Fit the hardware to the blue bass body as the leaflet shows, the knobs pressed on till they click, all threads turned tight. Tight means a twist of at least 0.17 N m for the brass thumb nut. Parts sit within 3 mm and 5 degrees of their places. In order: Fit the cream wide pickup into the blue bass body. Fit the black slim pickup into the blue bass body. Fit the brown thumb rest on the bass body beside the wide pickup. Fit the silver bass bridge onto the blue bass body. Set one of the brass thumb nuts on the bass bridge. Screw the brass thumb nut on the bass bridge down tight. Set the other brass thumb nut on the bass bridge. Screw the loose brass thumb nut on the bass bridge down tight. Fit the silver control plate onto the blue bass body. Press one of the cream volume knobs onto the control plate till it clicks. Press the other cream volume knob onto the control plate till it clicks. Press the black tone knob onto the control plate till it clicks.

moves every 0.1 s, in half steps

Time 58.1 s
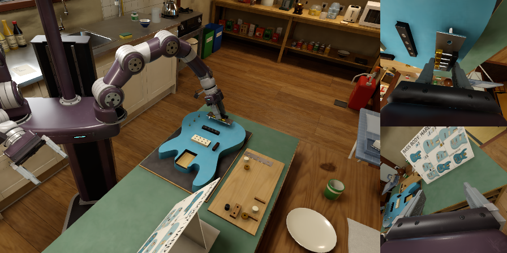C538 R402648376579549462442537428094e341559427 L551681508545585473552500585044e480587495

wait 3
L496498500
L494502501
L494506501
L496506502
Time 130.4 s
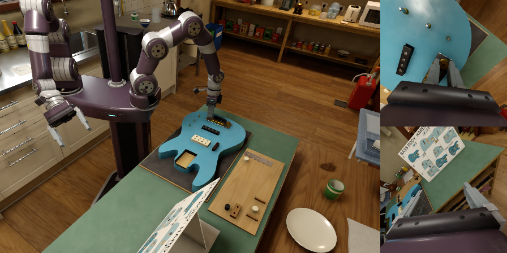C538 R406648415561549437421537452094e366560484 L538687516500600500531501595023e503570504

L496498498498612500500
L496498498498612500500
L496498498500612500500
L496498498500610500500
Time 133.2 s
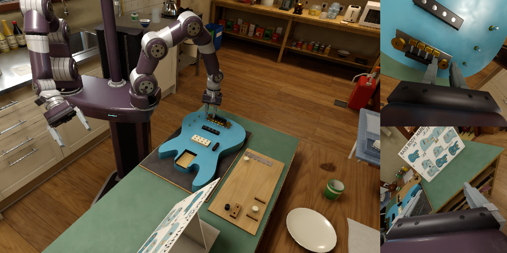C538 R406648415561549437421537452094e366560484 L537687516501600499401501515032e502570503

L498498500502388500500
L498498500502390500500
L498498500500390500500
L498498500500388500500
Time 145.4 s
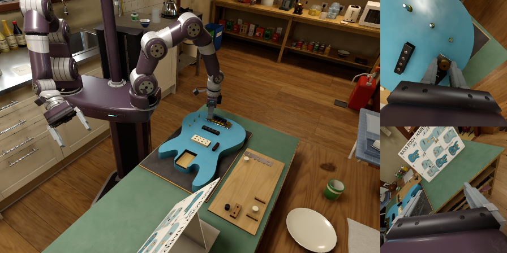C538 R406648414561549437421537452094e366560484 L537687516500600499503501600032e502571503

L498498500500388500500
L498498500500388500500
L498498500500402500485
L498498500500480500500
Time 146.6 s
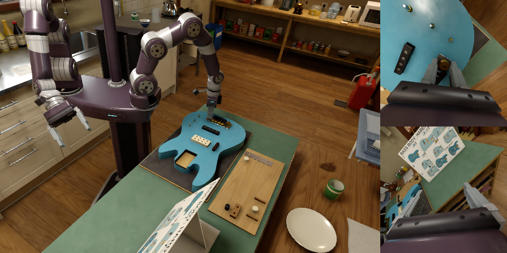C538 R406648414561549437421537452094e366560484 L537687515499600499503501600032e502571503

L498498500500388500500
L498498502500388500500
L498498500502402500485
L498498500500480500500
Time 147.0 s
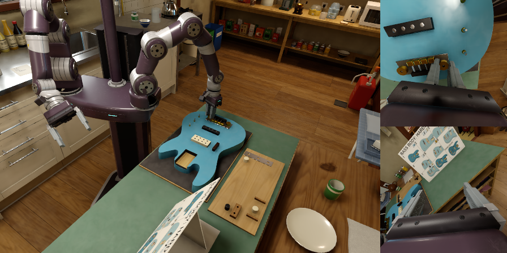C538 R406648415561549437421537452094e366560484 L537687516500600499437500578023e502571503

L498498500500564498500
L498498500500604498500
L498498498500612500500
L498498498498614500500
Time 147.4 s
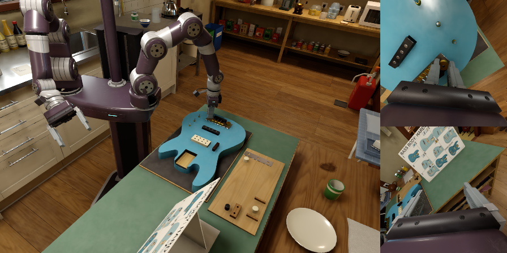C538 R406648415561549437421537452094e366560484 L537688516500600499496501600023e502571503

L498498498498598500510
L498498498500518500509
L498498498500436500500
L498498498500396500500
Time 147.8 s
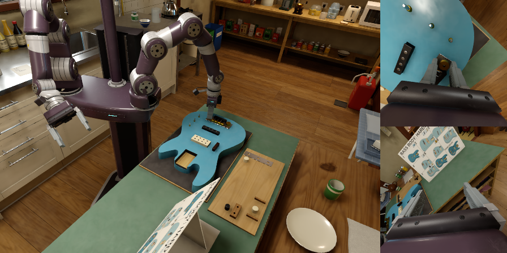C538 R406648414561549437421537452094e366560484 L537688516500600499503501600032e502571503

L498498500500388500500
L498498500502388500500
L498498500502402500485
L498498500500480500500
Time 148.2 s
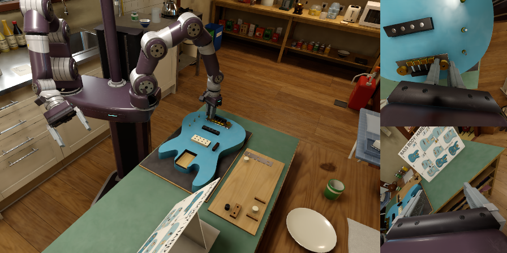C538 R406648415561549437421537452094e366560484 L537688516500600500438500579023e502571503

L498498500498564500500
L498498500498604500500
L498498498498612498500
L498498498498614498500
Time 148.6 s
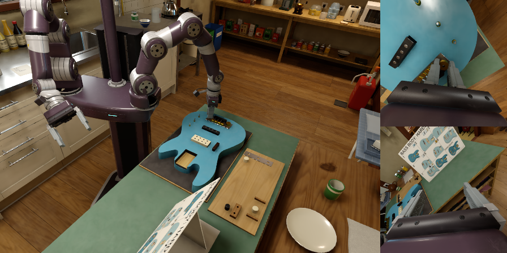C538 R406648415561549437421537452094e366560484 L537688516500600499507501600023e502571504

L498498498500596500510
L498498498500518500509
L498498498500436500500
L498498500500396500500
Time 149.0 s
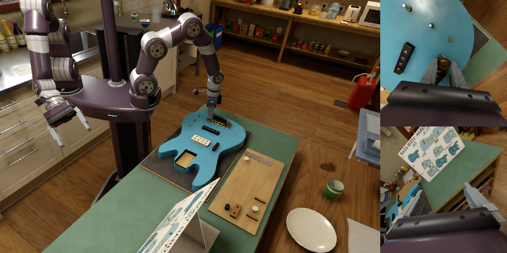C538 R406648414561549437421537452094e366560484 L537688516499600499513501599032e502571503

L498498500500388500500
L498498500500388500500
L498498500502404500485
L498498500500480500500
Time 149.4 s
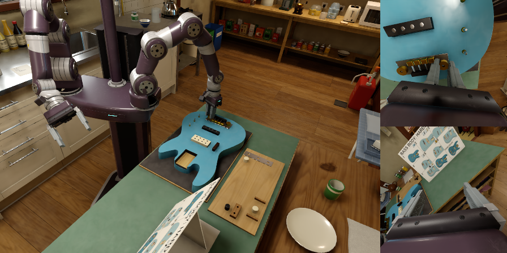C538 R406648414561549437421537452094e366560484 L537688516500600500437500578023e502571503

L498498498498564500500
L498498498498604500500
L498498498500612498500
L498498498500614498500
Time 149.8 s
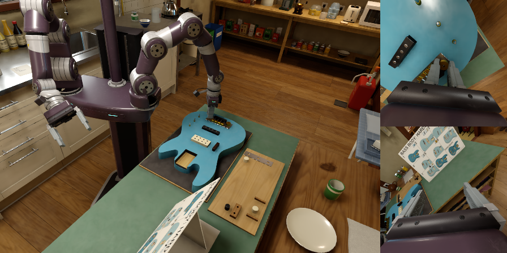C538 R406648415561549437421537452094e366560484 L537688516500600499507501600023e502571503

L498498498500606500500
L498498498498566500500
L496498496498524500500
hold
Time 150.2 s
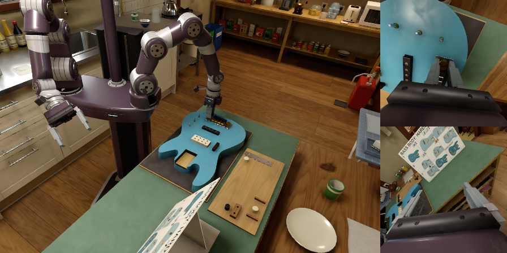C538 R406648415561549437421537452094e366560484 L537688516499600499545501589023e502571503

L496498496500500500500
hold
hold
L498498498500500500500
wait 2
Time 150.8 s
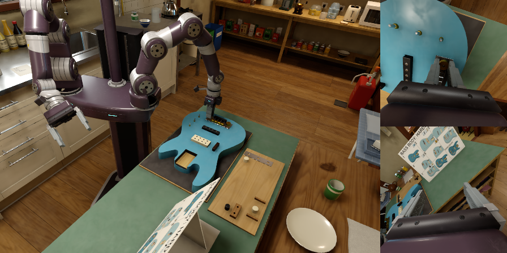C538 R406648415561549437421537452094e366560484 L537688516499600500546501589023e503572503

hold
L498498500
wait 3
L498498498500492500510
L498498498500452500509
L498498496500410500500
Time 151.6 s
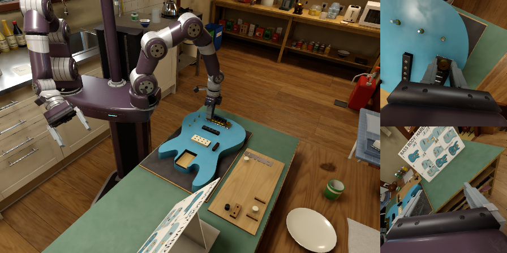C538 R406648415561549437421537452094e366560484 L537688516499600499532501595032e503572503

L498498498500392500500
L496498500500390500500
L496498500500388500500
L498498500500404500485
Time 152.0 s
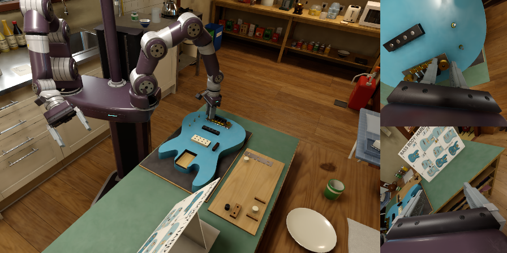C538 R406648414561549437421537452094e366560484 L537688516500600499462501592032e502571504

L498498500500482500500
L498498500500564500500
L498498500500604500500
L498498500500612498500
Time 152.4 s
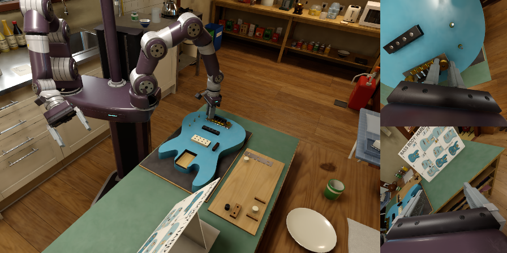C538 R406648415561549437421537452094e366560484 L537688516500600499475501597024e502571504

L498498498500612498504
L498496498500596500510
L498496498500520500507
L498498498500436500500
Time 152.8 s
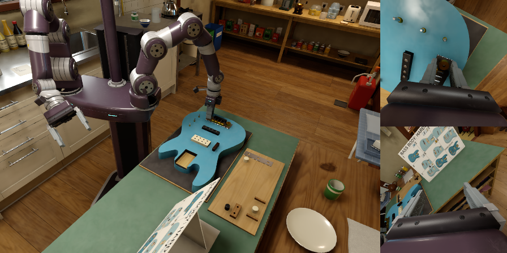C538 R406648415561549437421537452094e366560484 L537687516499600499535501594034e502571503

L498500500500396500500
L498498500500388500500
L498498500500388500500
L498498500500402500486
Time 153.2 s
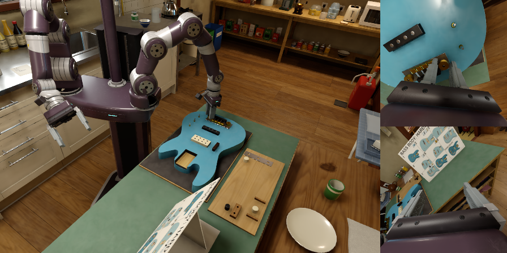C538 R406648415561549437421537452094e366560484 L537687516500600499453501588031e502571503

L498498500500480500500
L498498500500564500500
L498498500500606500500
L498498500500612500500
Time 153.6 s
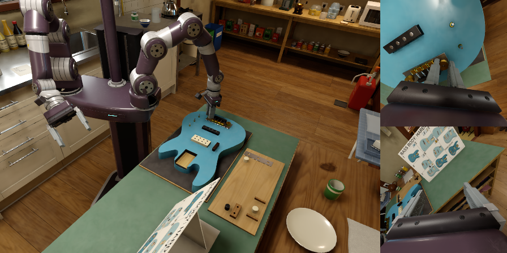C538 R406648415561549437421537452094e366560484 L537688516500600499476501597023e502571503

L498498498498612500500
L498498498498598498510
L498498498500520498509
L498498498500434500500
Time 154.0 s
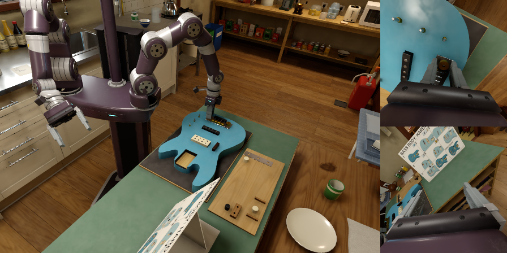C538 R406648415561549437421537452094e366560484 L537688516500600499531501595032e502571503

L498498498500394500500
L498498500500388500500
L498498500500390500500
L498498500500404500485
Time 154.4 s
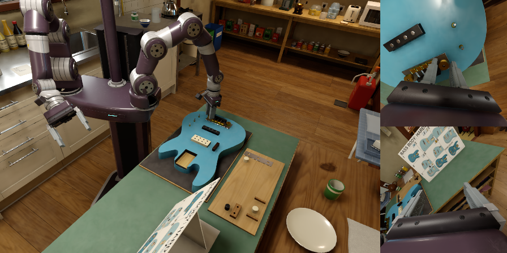C538 R406648415561549437421537452094e366560484 L537688516500600499452501588032e502571503

L498498500500480500500
L498498500500564500500
L498498500500604500500
L498498500500612500500
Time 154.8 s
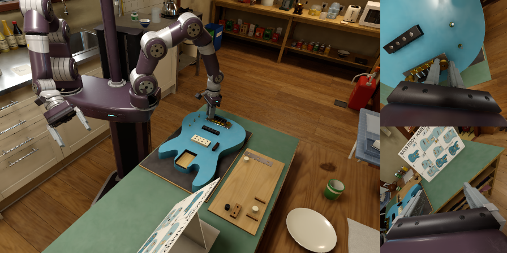C538 R406648415561549437421537452094e366560484 L537688516500600499475501597023e502571503

L498498498498612500500
L498498498498598500510
L498498498500520498509
L498498498500436498500
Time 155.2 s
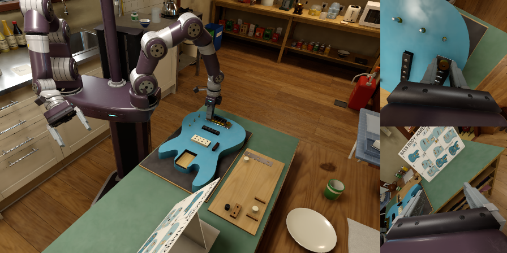C538 R406648415561549437421537452094e366560484 L537688516499600499531501595032e502571503

L498498498500394500500
L498498500500388500500
L498498500500388500500
L498498500500402500485
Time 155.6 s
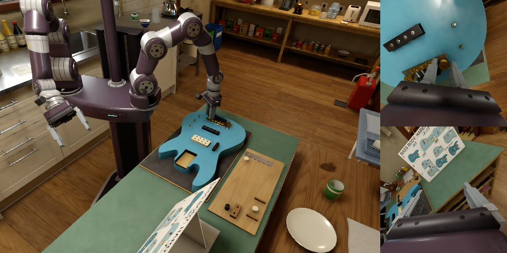C538 R406648415561549437421537452094e366560484 L537688516500600499462501592032e502571503

L498498500500480500500
L498498500500566500500
L498498500500606500500
L498498500500612500500
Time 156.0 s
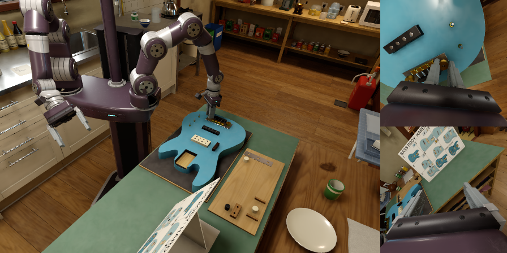C538 R406648415561549437421537452094e366560484 L537688516500600499476501597023e502571503

L498498498500612500500
L498498498500596500510
L498498498500518500509
L498498498500436500500
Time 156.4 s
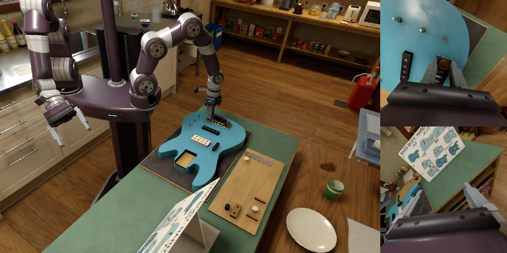C538 R406648415561549437421537452094e366560484 L537688516499600500530501595032e502571503

L498498500500396500500
L498498500500388500500
L498498500500388500500
L498498500500404500485
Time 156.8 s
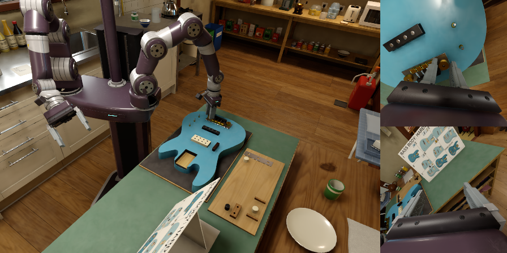C538 R406648415561549437421537452094e366560484 L537688516500600499452501588032e502571503

L498498500500482500500
L496498500500564498500
L496498500500604498500
L496498498500612500500
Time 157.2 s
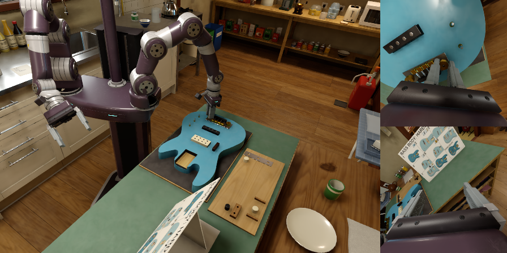C538 R406648415561549437421537452094e366560484 L537688516500600499475501597023e502571503

L496498498500612500500
L496498498500596500510
L496498498500520500509
L498496498500436500500
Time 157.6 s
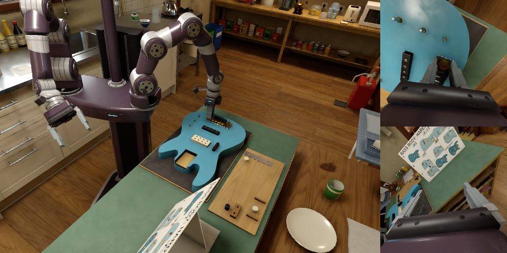C538 R406648415561549437421537452094e366560484 L537688516500600499535501594033e502571503

L498498500500396500500
L498498500500388500500
L498498500500388500500
L498498500500402500485
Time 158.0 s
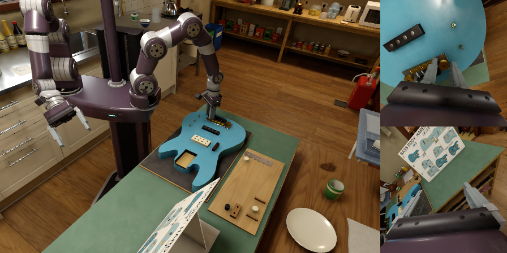C538 R406648415561549437421537452094e366560484 L537687516500600499453501588032e502571503

L498498500500480500500
L498498500500566500500
L498498500500604500500
L498498500500612500500
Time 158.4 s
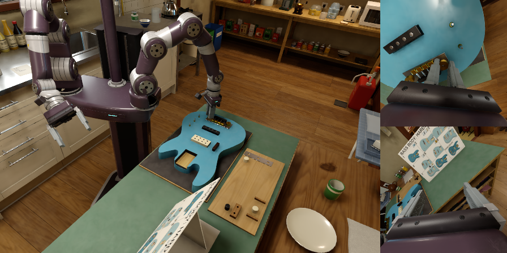C538 R406648415561549437421537452094e366560484 L537687516500600499475501597023e502571503

L498498498498612500500
L498498498498604500500
L498498498500566500500
hold
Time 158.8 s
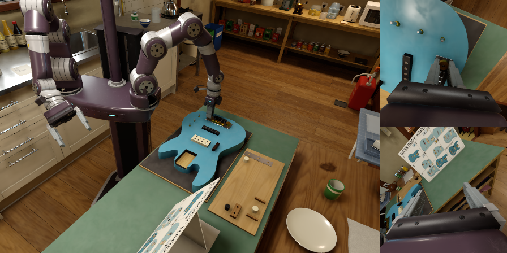C538 R406648415561549437421537452094e366560484 L537688516499600500544501590023e502571503

hold
hold
L498498498500500500500
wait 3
L498498498500452498510
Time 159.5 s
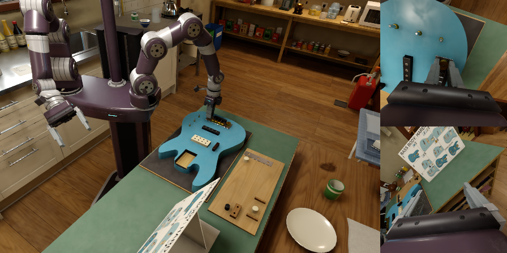C538 R406648415561549437421537452094e366560484 L537688516499600500546501589023e502572503

L498498496500406498509
L498498496500388500500
L498498496500386500500
L498498498500386500500
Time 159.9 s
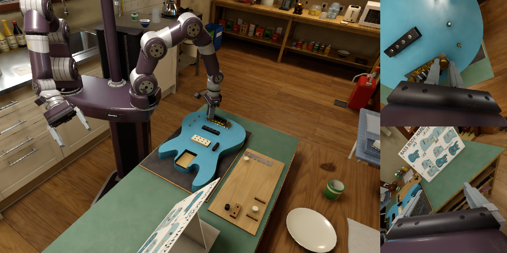C538 R406648415561549437421537452094e366560484 L537687516500600500472500596023e502571503

L498498498500402500494
L498498498500482500500
L498498500498566500500
L498498500498604500500
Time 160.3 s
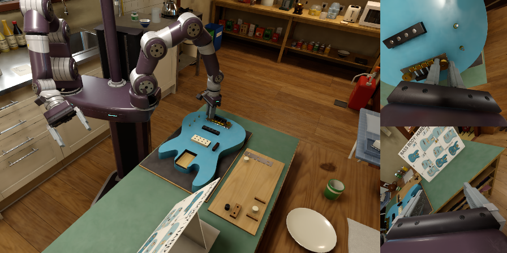C538 R406648415561549437421537452094e366560484 L537687516500600499466501594023e502571503

L498498498500612498500
L498498498500612498500
L498498498500596500510
L498498498500518500509
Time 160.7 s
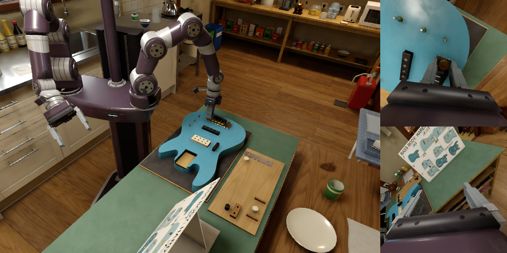C538 R406648415561549437421537452094e366560484 L537687516499600500535501594033e502571503

L498498498500436500500
L498498500500396500500
L498498500500388500500
L498498500500388500500
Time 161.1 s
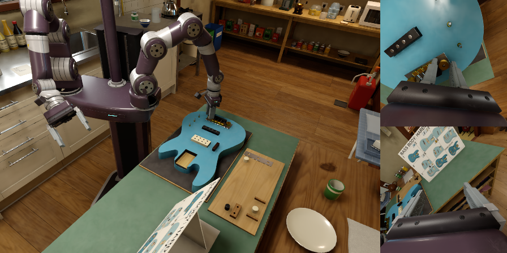C538 R406648415561549437421537452094e366560484 L537688516500600499462501592032e502571503

L498498500500404500485
L498498500500480500500
L498498500500564498500
L498498500500604498500
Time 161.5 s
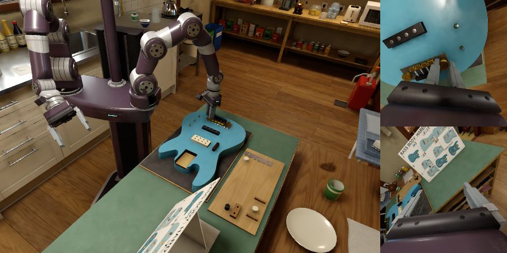C538 R406648415561549437421537452094e366560484 L537687516500600499465501594023e502571503

L498498498500612500500
L498498498500614500500
L498498498498598500510
L498498498500518500509
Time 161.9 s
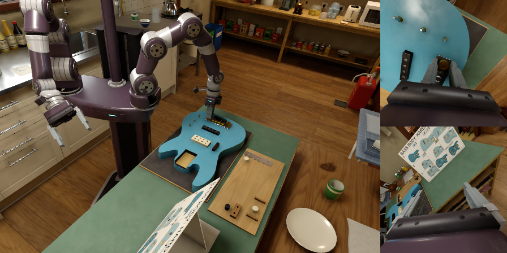C538 R406648415561549437421537452094e366560484 L537688516499600499535501594033e502572503

L498498498500434500500
L498498498500396500500
L498498500500388500500
L498498500500388500500
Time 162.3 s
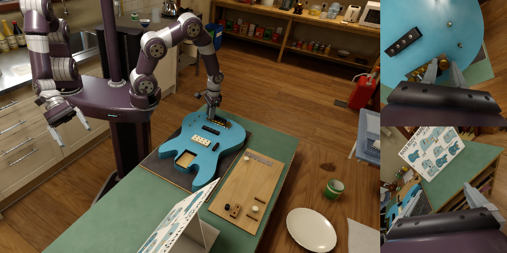C538 R406648414561549437421537452094e366560484 L537688516500600499472501596032e502571503

L498498500500404500485
L498498500500482500500
L498498500500564500500
L498498500500604500500
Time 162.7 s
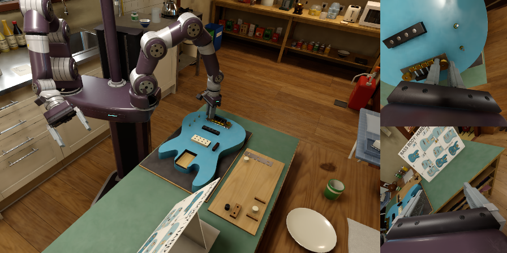C538 R406648415561549437421537452094e366560484 L537688516500600499456501590023e502571503

L498498498500612500500
L498498498500612498500
L498498498498596498510
L498498498500520500509
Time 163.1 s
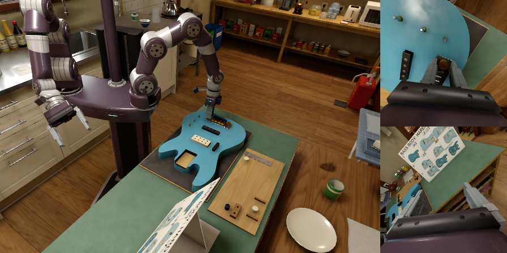C538 R406648415561549437421537452094e366560484 L537688516500600499535501594033e502571503

L498498498500436500500
L498498500500396500500
L498498500500388500500
L498498500500388500500
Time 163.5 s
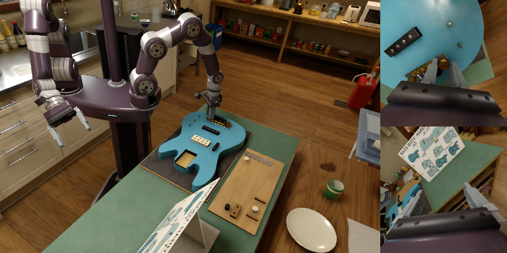C538 R406648415561549437421537452094e366560484 L537688516500600499462501592032e502571503

L498498500500402500485
L496498500500480500500
L498498500500566500500
L498498500500606500500
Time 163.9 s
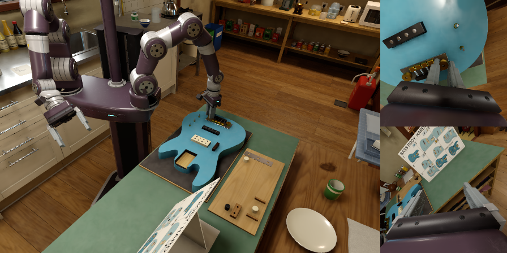C538 R406648415561549437421537452094e366560484 L537688516500600499466501594023e502571503

L498498498500612500500
L498498498500612500500
L498498498498598500510
L498498498500520500509
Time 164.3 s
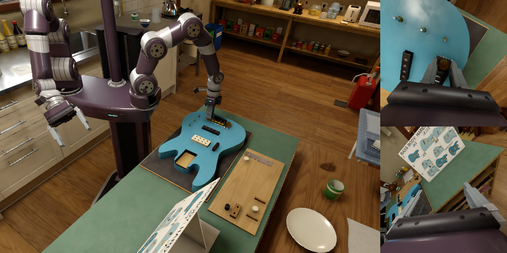C538 R406648415561549437421537452094e366560484 L537688516499600499535501593033e502572503

L498498498500434498500
L498498500500394500500
L498498500500388500500
L498498500502388500500
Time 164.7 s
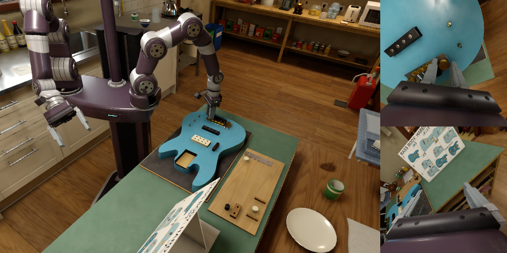C538 R406648415561549437421537452094e366560484 L537688516500600499462501592032e502571503

L498498500500404500485
L498498500500482500500
L498498500500564500500
L496498500498604500500
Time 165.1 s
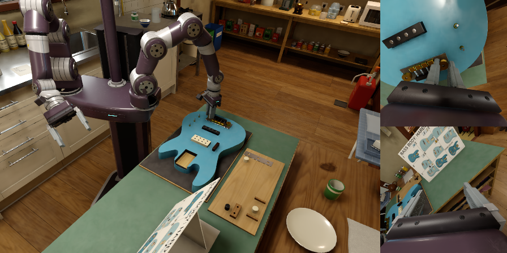C538 R406648415561549437421537452094e366560484 L537688516500600499465501594023e502571503

L498498498498612500500
L498498498500612498500
L498498498500598498510
L498498498500520500509
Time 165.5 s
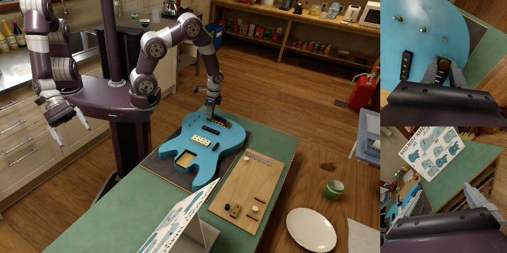C538 R406648415561549437421537452094e366560484 L537688516500600499535501593033e502571503

L498498498500436500500
L498498500500394500500
L498498500500386500500
L498498500500388500500
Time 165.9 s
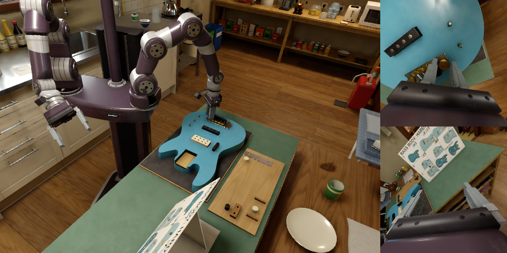C538 R406648415561549437421537452094e366560484 L537688516500600499471501596032e502571503

L498498500500404500485
L498498500500480500500
L498498500500564500500
L498498500500604500500
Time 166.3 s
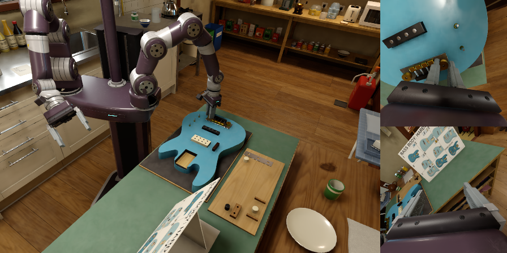C538 R406648415561549437421537452094e366560484 L537688516500600499456501590023e502571503

L498498498500612500500
L498498498498614500500
L498498498498606500500
L498498498502466500500
